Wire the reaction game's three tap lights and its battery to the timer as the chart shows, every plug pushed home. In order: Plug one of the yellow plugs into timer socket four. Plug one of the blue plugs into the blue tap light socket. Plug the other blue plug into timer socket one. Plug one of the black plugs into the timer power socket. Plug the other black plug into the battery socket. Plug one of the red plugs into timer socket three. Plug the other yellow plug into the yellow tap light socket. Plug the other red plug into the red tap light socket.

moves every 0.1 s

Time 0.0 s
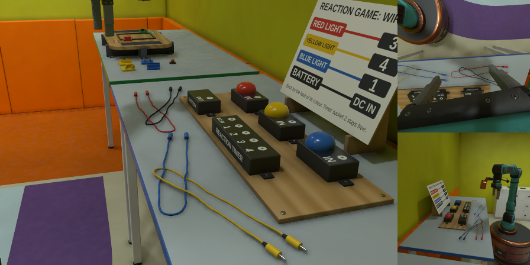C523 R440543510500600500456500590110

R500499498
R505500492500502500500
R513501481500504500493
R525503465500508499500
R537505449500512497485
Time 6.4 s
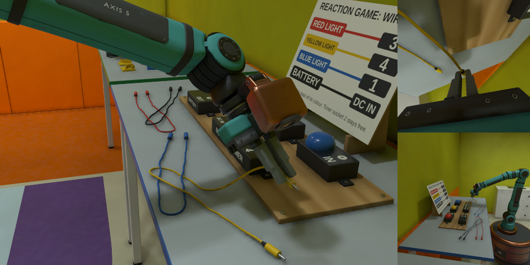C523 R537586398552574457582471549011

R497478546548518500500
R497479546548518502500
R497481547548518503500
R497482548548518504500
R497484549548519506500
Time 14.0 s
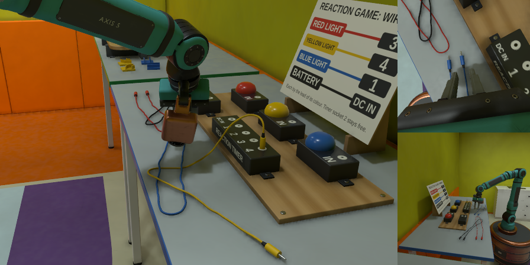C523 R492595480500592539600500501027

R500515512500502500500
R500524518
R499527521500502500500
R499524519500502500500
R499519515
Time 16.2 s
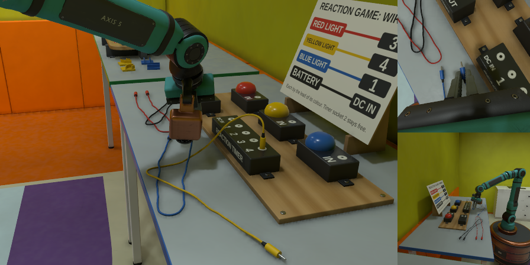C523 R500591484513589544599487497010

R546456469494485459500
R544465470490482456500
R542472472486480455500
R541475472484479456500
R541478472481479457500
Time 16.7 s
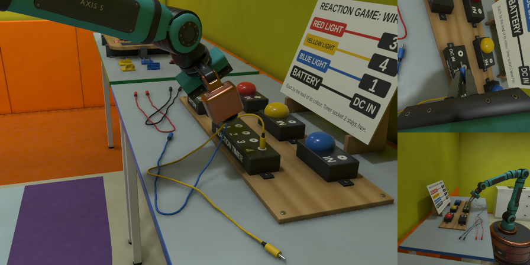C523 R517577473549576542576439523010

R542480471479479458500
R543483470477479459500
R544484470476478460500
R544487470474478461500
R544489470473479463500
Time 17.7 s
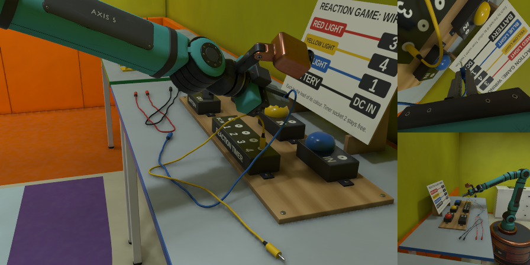C523 R547569454581540544485443581010

R537500474475483478500
R544503469471480476500
R548508466469478476500
R551519464470480481500
R549530465474483487500
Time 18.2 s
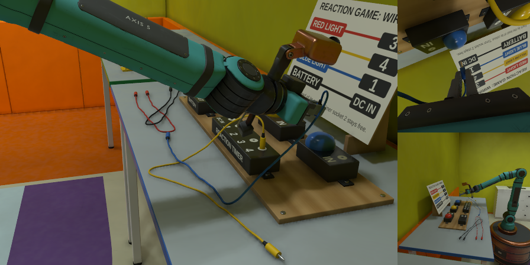C523 R563571443580533551452484586010

R539536472482489494500
R526536481489494499500
R513526490
R504515496
hold
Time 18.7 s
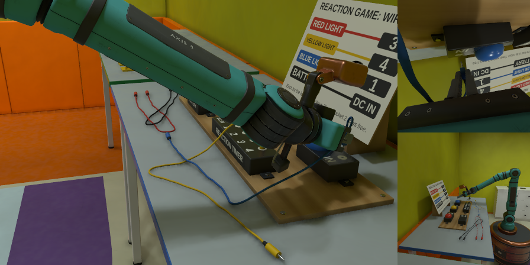C523 R574583436576538553443500582010

hold
hold
hold
R500502500
R500505500
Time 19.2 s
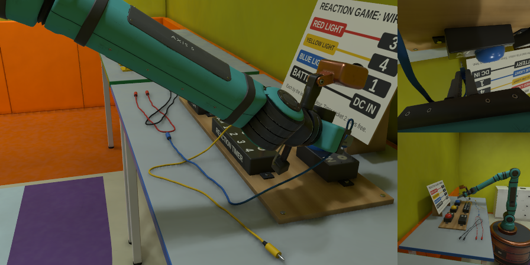C523 R574584436576539552443500582010

R499508500
R499508500
R499506500
R499504500
R499504500
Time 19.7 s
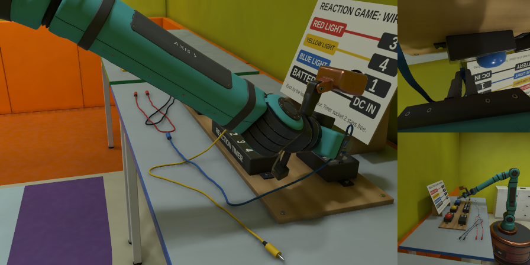C523 R574587436576539552443500582010

hold
R500503500
hold
hold
hold
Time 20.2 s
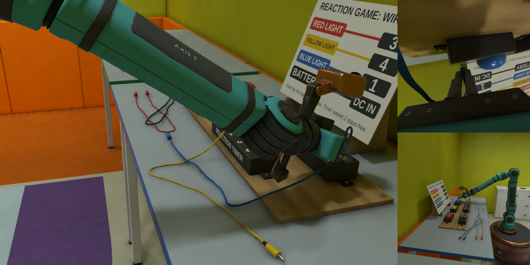C523 R574588436576538553443500582010

hold
hold
R500502500
R500504500
R500507500
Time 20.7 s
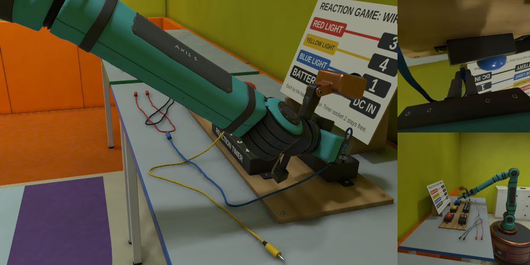C523 R574588436576539552443500582010

R500509500
R500509500
R500509500
hold
hold
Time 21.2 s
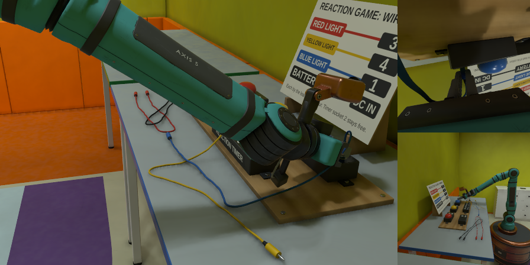C523 R574590436576538553443500582010

hold
R500502500
R500499500
R500498500
R500497500
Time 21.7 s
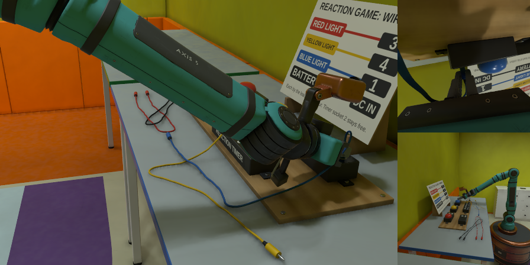C523 R574590436576538553443500582010

hold
hold
hold
R500497500500500500516
hold
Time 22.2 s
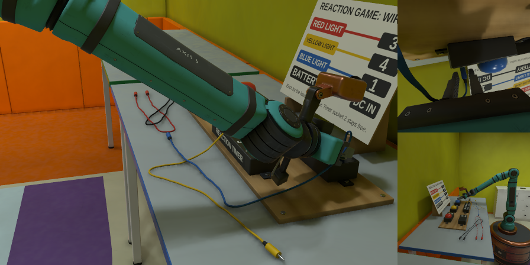C523 R574590436576539552443500582026

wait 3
R499499500
hold
hold
R489490496
R478479493500499500500
R461462496499496500500
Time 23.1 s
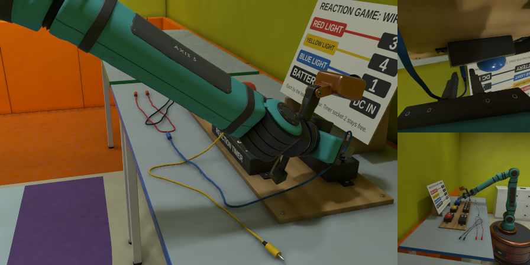C523 R574589435576539552443500582026

R447451503498491500500
R437446515496484501500
R430447525495477502500
R425454534493471503500
R422463541492467504500
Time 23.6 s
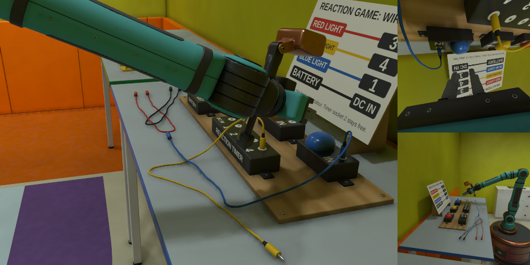C523 R550569440563542565428503569026

R419473546491465504500
R418481550492464504500
R418491553492463504500
R418499554492463504500
R419510555492463504500
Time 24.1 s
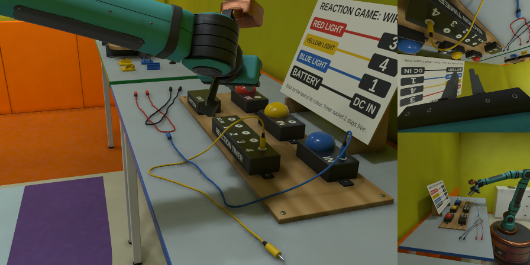C523 R520563459528553580405505530026

R421518554492463504500
R424530553493464504500
R429539550493466504500
R437550545494472503500
R446556540496478503500
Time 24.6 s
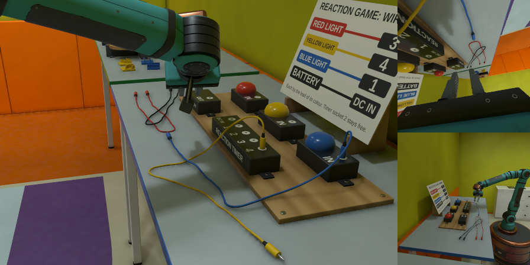C523 R492574478490562578401502486026

R460554530498486502500
R474546521
R486531511
hold
hold
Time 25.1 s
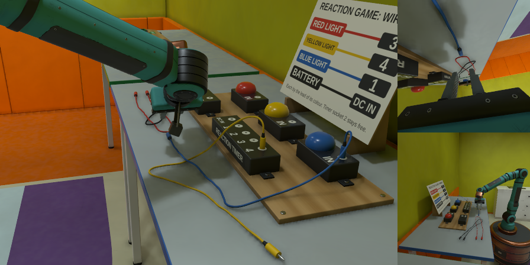C523 R482590486480563575403500474026

hold
hold
hold
R499509502
R498520504500501500500
R498531506500502500500
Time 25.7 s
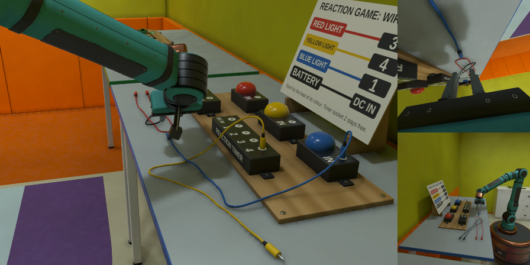C523 R482593487480563575403500474026

R498536507
R498532506500502500500
R498526504
R498515502
hold
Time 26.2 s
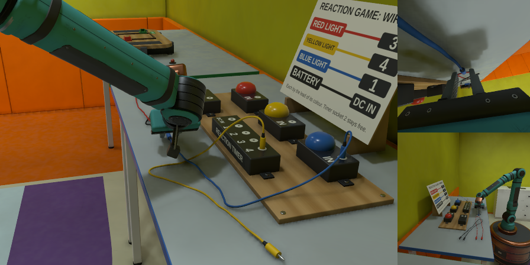C523 R481604489481563575403500476026

hold
R500500499500500500474
hold
hold
hold
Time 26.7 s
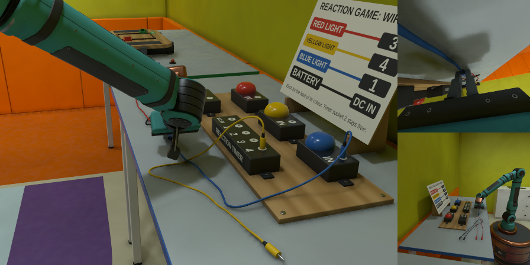C523 R481605489481563576403500476011

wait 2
R500488499502500497500
R503476499504500492500
R508464498508500481500
R513460497511501470500
R517463496512501460500
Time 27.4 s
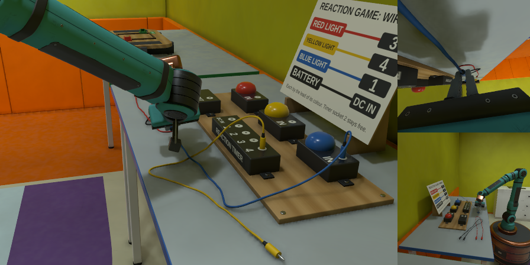C523 R483597489490560579404515476011

R519468495510501455500
R520474494506501452500
R520477494501501451500
R521479494496502450500
R522481493491502452500
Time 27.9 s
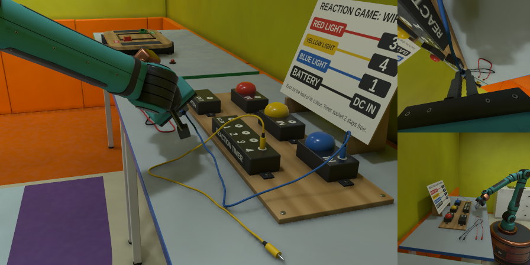C523 R491587488524549584431569480011

R521482493487503456500
R521484493485503461500
R520485494483503465500
R520486494480503468500
R519487494478503471500
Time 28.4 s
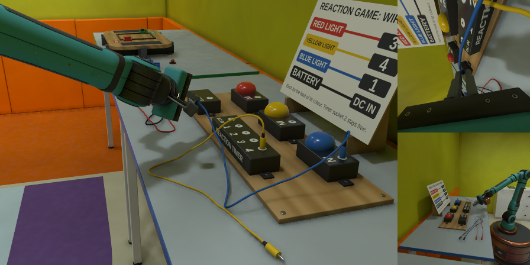C523 R499581485551543574473590466011

R517489494478503476500
R515490495480502481500
R515492495479502484500
R516491495476501486500
R517491494473501487500
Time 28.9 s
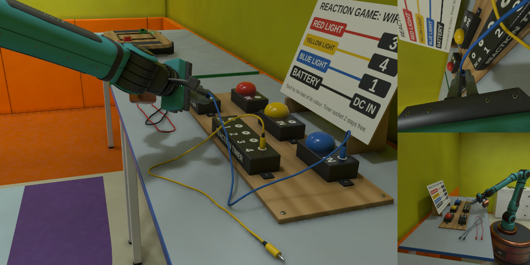C523 R506577484566546560496581442011

R519492493468500488500
R522492493464499489500
R525493492459497492500
R528495492455496496500
R530501491454494502500
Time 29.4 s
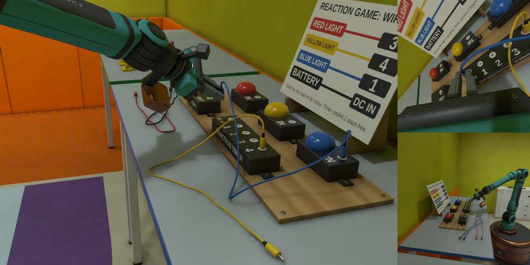C523 R515575481572559537507546411011

R530511491456493507500
R526521492463493510500
R519528494473495510500
R511526496483497507500
R505518497
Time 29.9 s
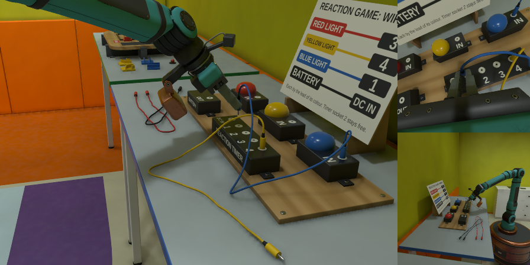C523 R524582479563577511513503401011

hold
hold
hold
hold
hold
R499502499
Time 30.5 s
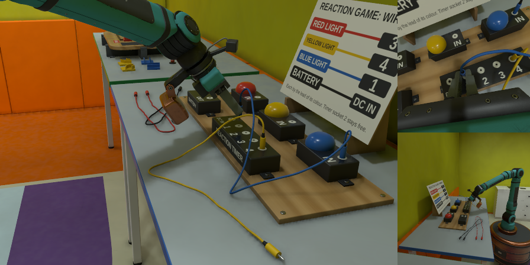C523 R524585478562578508514500401011

R499505499
R499507499
R500507499
R500506499
R500506499
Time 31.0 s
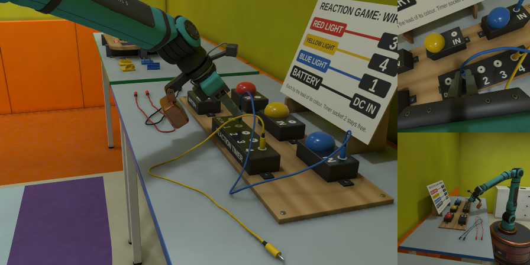C523 R525587478562578508514500401011

R499505500
R499504500
hold
hold
hold
R500503500
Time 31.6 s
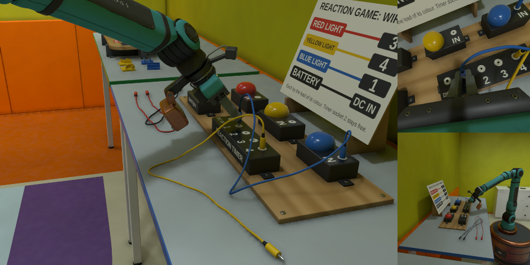C523 R524589478562578508513500401011

R500506500
R500508500
R500509500
R500508500
R500508500
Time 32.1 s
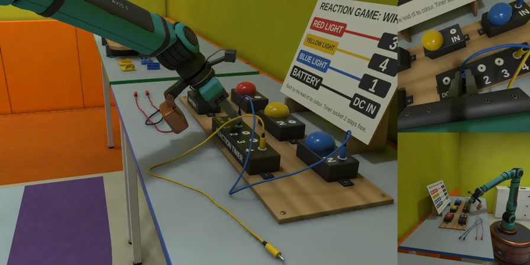C523 R524590478563577508513500401011

hold
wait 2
R500501500
R500499500
R500498500
R500497500
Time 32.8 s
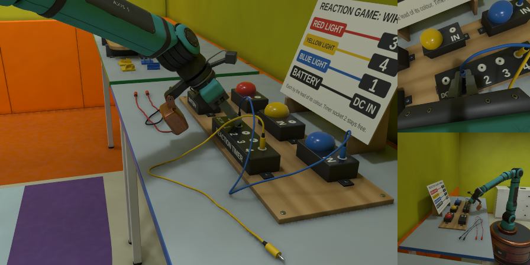C523 R524591478562578508514499401011

hold
hold
hold
R499499499500500500500
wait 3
R499498499500500500515
hold
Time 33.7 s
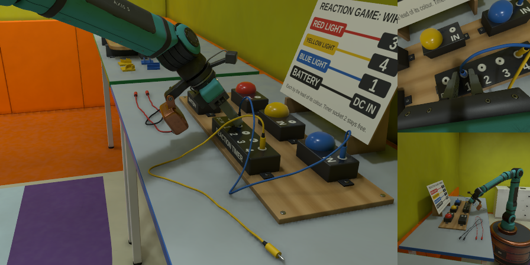C523 R524591478562578508513499401026

R500497500501500500500
hold
hold
R500499499
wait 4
R499499499
R499499498
hold
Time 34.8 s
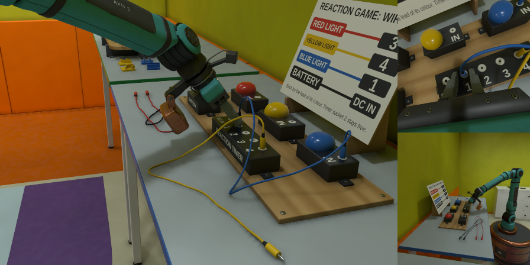C523 R524591478562578508513500401026

hold
hold
R492487502
R484475507501501501500
R474462523504504504500
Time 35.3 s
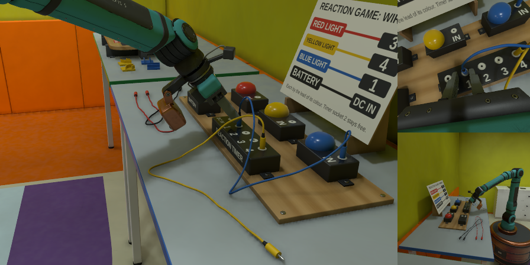C523 R523589479562578508513500401026

R467457539508508508500
R466461556514515514500
R467468566519520519500
R470477571523525524500
R472483573526527527500
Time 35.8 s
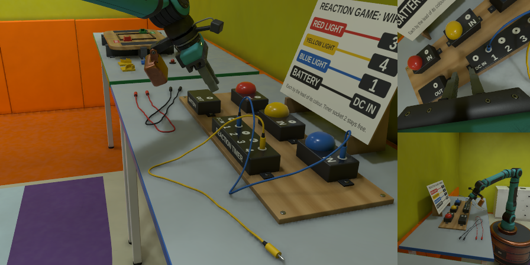C523 R511575498550586512493518402026

R474488573527529528500
R476491573528529528497
R477494573528529528500
R478497574529529529500
R478499574529529529500
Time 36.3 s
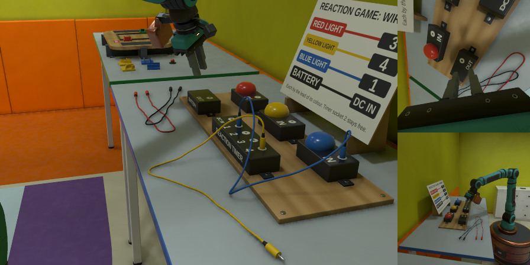C523 R501572528522592532443539427023

R478501574529529529500
R479502574529530528500
R480504574529530528500
R480506573529530528500
R481509573528529528500
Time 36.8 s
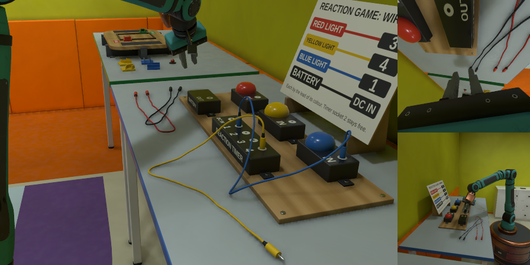C523 R493574557507581559409530470023

R481513574528528528500
R481517575526527526500
R482526574522523522500
R483532569518518517500
R488536555512512511500
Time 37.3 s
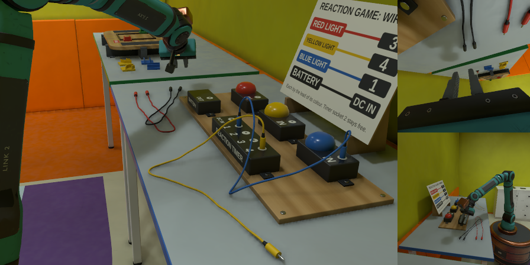C523 R486581582506564577400506503023

R492535538
R496525521
hold
R500504502501501500500
hold
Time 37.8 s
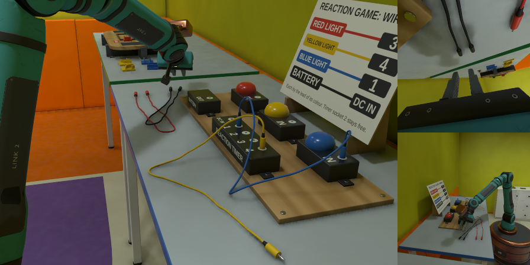C523 R484591592508560580400500510023

R500499499
hold
R500500500
R500508501
R501519503
R501530505
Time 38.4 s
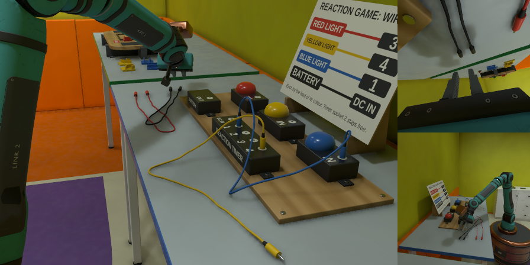C523 R484593593508559580400500510023

R501535506500501500500
R501532505
R500525503
R500514501
R500507500
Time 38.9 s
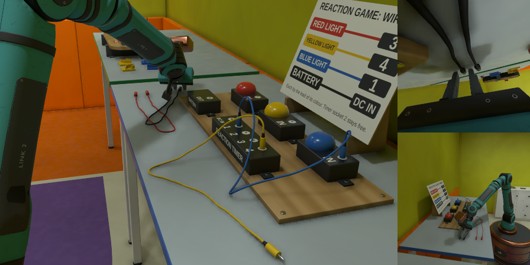C523 R484604595508560580401500511023

hold
R500500499500500500478
hold
hold
hold
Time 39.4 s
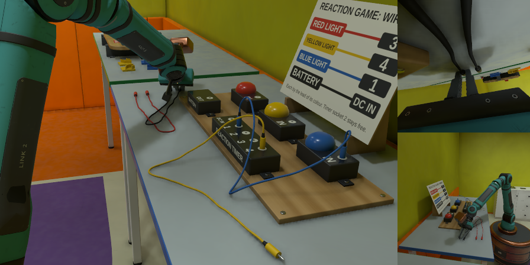C523 R485605595509559580401500511011

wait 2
R501487495501500499500
R503474487502499497500
R509459470501497492500
R515453452499493486500
R520456440495487478500
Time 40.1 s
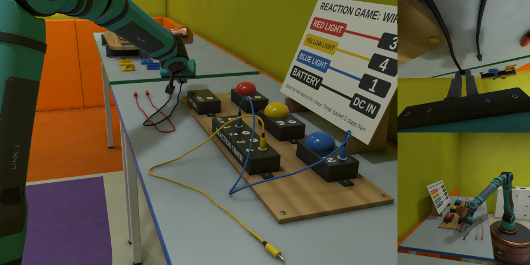C523 R487596589510558581401506508011

R521464434490481471500
R522471434486477466500
R521477435483475463500
R522479435481475462500
R521482435479474462500
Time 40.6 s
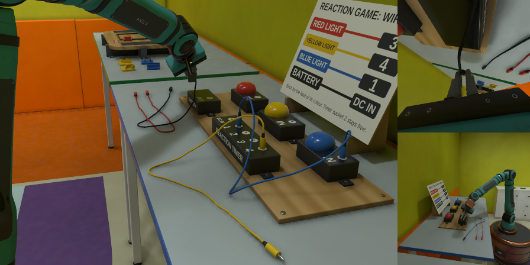C523 R496584562515566574417549473011

R522483434477475463500
R522484435475475464500
R522485434474476465500
R522486434472476465500
R522488434471476466500
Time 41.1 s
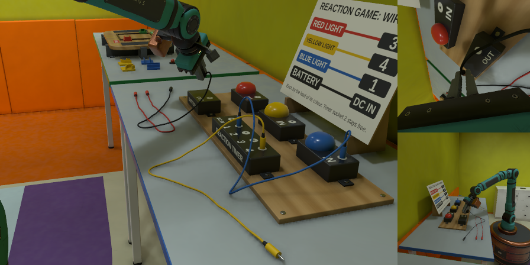C523 R504579538528577558461564433011

R523489434469477467500
R523490434467478468500
R522492434466479469500
R523494431464480471500
R524498429464482473500
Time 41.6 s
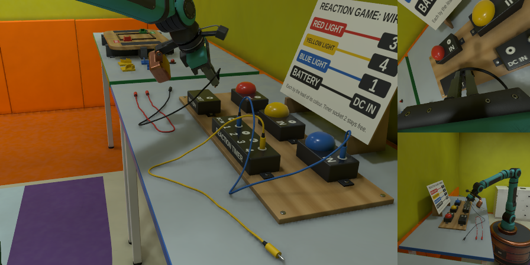C523 R512576516545581537504540408011

R525505427467487478500
R524515429471492484500
R518524444479496492500
R512528462485499497500
R506523480
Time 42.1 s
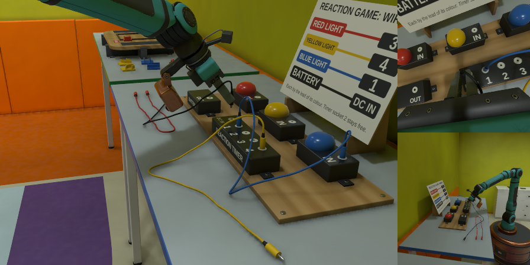C523 R521583491558580514521502402011

R502514491
hold
hold
hold
hold
R500501499500500497500
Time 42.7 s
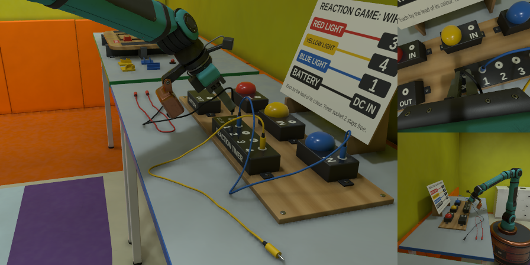C523 R521586490558581512520500402011

R500503499501500494500
R500504499501500494500
R499504499
R499504499
R499505500
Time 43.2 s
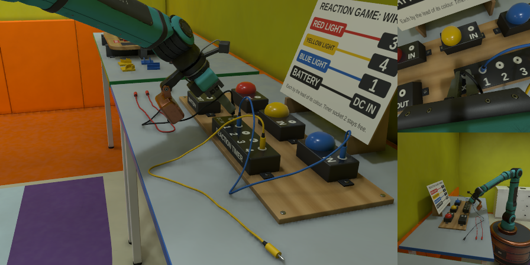C523 R521588490562577513520500402011

R499505500
R499505499
R499504499
R500503499
R500503499
